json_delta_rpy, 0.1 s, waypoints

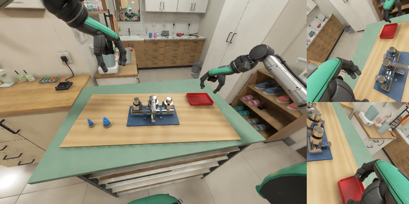R 509 -397 1033, 1 1 -100, 83 56 1, 48, tips 15 15 124, 24 78 126, 6 79 125, -10 40 66, -21 39 59. L 499 48 1190, -1 0 -100, -70 72 0, 55, tips 15 -12 124, 24 -83 126, 6 -82 125, -10 -40 66, -21 -39 60. Base. Head -11 36. Camera 127 -17 1333, 73 -16 -67, -19 -98 2

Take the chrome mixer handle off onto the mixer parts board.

{"right": {"position": {"x": 0.2, "y": -0.2, "z": 0.4}, "rotation": {"roll": 0.1, "pitch": 0.0, "yaw": 0.4}, "grip": 0.52, "thumb": {"thumb_x": -0.1, "thumb_y": -1.5, "thumb_z": 0.1}, "index": {"index_x": 0.0, "index_y": 0.7, "index_z": 0.1}, "middle": {"middle_x": 0.0, "middle_y": 0.6, "middle_z": 0.1}, "ring": {"ring_x": -0.1, "ring_y": 0.2, "ring_z": 0.7}, "little": {"little_x": 0.2, "little_y": 0.5, "little_z": 0.1}}, "left": {"position": {"x": 4.7, "y": -56.5, "z": -59.1}, "rotation": {"roll": -0.3, "pitch": -0.2, "yaw": -14.8}, "grip": 0.57, "thumb": {"thumb_x": 0.1, "thumb_y": 0.5, "thumb_z": 0.0}, "middle": {"middle_x": 0.0, "middle_y": -0.1, "middle_z": 0.0}, "ring": {"ring_x": -0.1, "ring_y": -0.1, "ring_z": -0.1}, "little": {"little_x": 0.0, "little_y": 0.0, "little_z": -0.4}}, "base": {"forward": -0.3, "left": -0.5, "turn_left": 0.0}, "head": {"pan": 0.3, "tilt": -0.8}}
